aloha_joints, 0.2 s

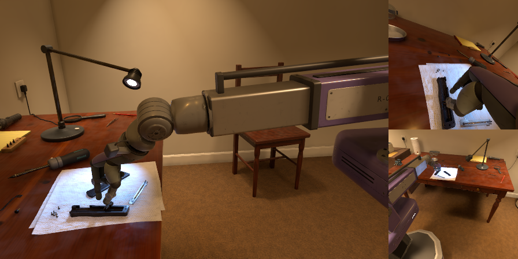R joints -93 86 173 -24 -51 57, 53 782 799, -13 17 -98, 66 75 5, 0, tips 15 36 122, 16 62 122, 7 34 79, -8 29 72, -17 31 63. Torso joints 529. Camera -491 625 1147, 94 -9 -34, -10 -99 -2
[-1.620, 1.506, 0.173, -0.425, -0.895, 0.999, 0.00, 0.015, 0.036, 0.122, 0.016, 0.062, 0.122, 0.007, 0.034, 0.079, -0.008, 0.029, 0.072, -0.017, 0.031, 0.063, 0.529]

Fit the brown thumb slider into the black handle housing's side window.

[-1.603, 1.498, 0.160, -0.362, -0.812, 0.848, 0.02, 0.015, 0.032, 0.122, 0.016, 0.063, 0.122, 0.006, 0.036, 0.086, -0.008, 0.030, 0.075, -0.017, 0.031, 0.066, 0.529]
